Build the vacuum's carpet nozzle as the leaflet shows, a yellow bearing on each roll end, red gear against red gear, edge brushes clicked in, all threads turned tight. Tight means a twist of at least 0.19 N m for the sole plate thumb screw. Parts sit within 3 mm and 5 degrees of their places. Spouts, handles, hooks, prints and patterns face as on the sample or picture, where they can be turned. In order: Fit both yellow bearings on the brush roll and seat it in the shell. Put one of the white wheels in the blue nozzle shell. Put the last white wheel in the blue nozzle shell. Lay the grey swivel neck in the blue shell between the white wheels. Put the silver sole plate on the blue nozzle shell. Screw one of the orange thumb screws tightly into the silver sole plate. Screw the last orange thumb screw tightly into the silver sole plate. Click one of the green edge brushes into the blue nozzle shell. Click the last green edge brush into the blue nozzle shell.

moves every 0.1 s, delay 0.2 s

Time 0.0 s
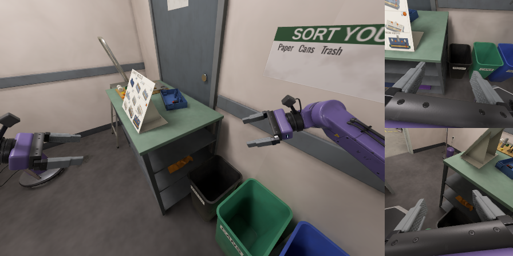C537 R549576343416548523508469595094e630578259 L407579325566551555556515419094e365581217 E491537

hold
R500499500 L500499500
R500495500e500495500 L500495500e500495500
R500489500e500489500 L500489500e500489500
R500483500e500483500 L500483500e500483500
R500478499e500479500 L500478500e500479500
R500474500e500475500 L500474500e500475500
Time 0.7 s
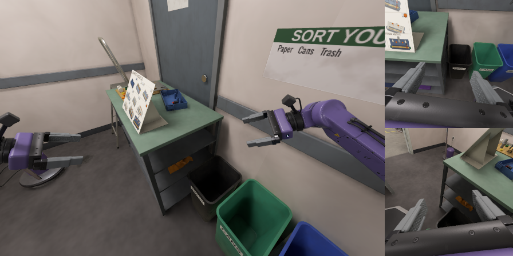C537 R549576343416548523508469595094e630578259 L407579325566551555556514419094e365582217 E491537

R500469500e500472501 L500469500e500472501
R500471500e500472501 L500470499e500473500
R500471500e500473500 L500471500e500473500
R500474500e500474500 L500474500e500474500
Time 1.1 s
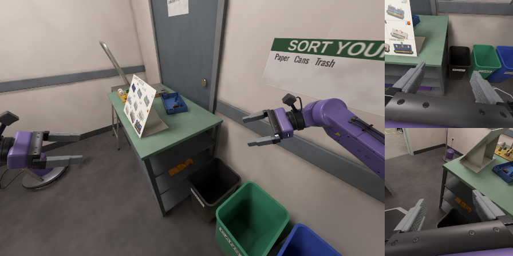C537 R549575343416548523508469595094e630578260 L407578325566551555556514419094e365582217 E491537

R500474500e500474500 L500474500e500474500
R500474500e500474500 L500474500e500474500
R500474500e500474500 L500474500e500474500
R500475500e500475500 L500475500e500475500
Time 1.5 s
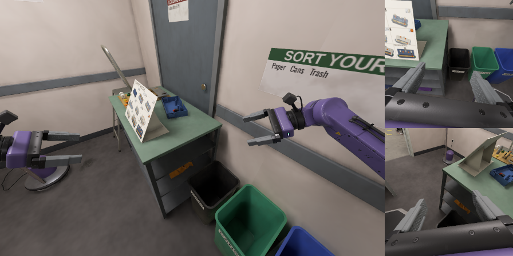C537 R549574343416549523508469595094e630578260 L407577325566551555556514419094e365582217 E491537

R500476500e500476500 L500476500e500476499
R500476500e500476500 L500476500e500476500
R500476500e500476500 L500476500e500476500
R500475500e500476500 L500475500e500476500
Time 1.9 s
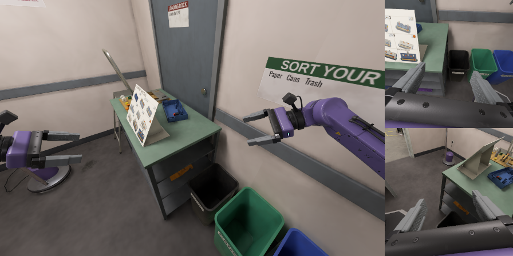C537 R549574343416549523508469595094e630578260 L407577325566551555556515419094e365581217 E491537

R500476500e500477500 L500477500e500477500
R500477500e500478500 L500478500e500477500
R500479500e500479499 L500479500e500479499
R500479500e500478499 L501478500e500478500
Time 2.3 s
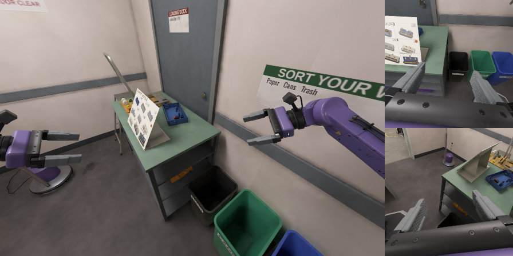C537 R549574343416548523508469595094e630578260 L407577325566551555556515419094e365581217 E491537

R500477500e500477499 L501476499e500477500
R500476500e500476500 L500476499e500476500
R500477499e500477500 L500477500e500477499
R500477500e500477500 L500477500e500477500
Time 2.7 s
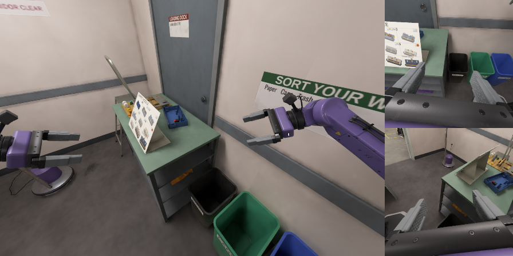C537 R549574343416548523508469595094e630578260 L407577325566551555556515419094e365581217 E491537

R500478500e500477500 L500478500e500477500
R500480500e500478499 L500480500e500478499
R500485500e501481498 L500485500e500481499
R500491500e499487499 L500491500
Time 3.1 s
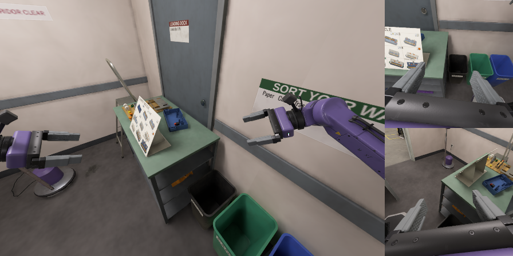C537 R549574343416549523508469595094e630578260 L407577325566551555556515419094e365581217 E491537

R500496500
hold
hold
R499498502501501502500 L504498502501500498500
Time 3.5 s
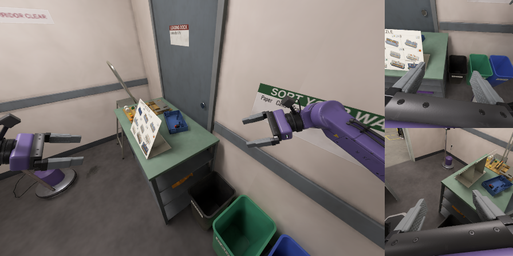C537 R549577343416549523508469595094e630578259 L407580325566551555556515419094e365581217 E491537

R497497504502502504500 L510497503503500496500
R495495508504503508500 L520495506506501493500
R493494512506505511500 L528494509509501490500
R490492516507506515500 L536493513512501487500
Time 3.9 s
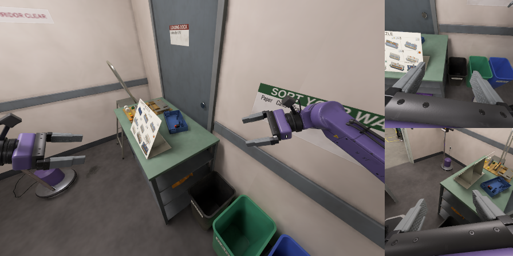C537 R549576344415546525511468594094e630578259 L409579326568548556557514419094e365581217 E491537

R488491518508507518500 L542492515514501485500
R488489519509507520500 L545491516515501484500
R488489519509507521500 L546492517514499484500
R489489519509506521500 L547495518510496485500
